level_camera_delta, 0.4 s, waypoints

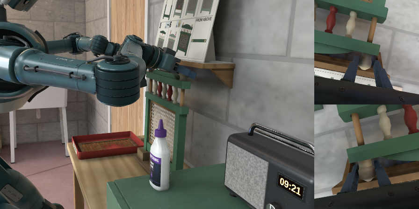R 104 98 959, 85 38 37, -40 0 92, 35. L -37 95 1208, 86 38 34, -37 1 93, 34. Base. Camera 499, 1 20 98, 100 -3 0

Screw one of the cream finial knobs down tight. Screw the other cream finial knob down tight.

R488500505500501499499 L518501494500500500499 B500500500
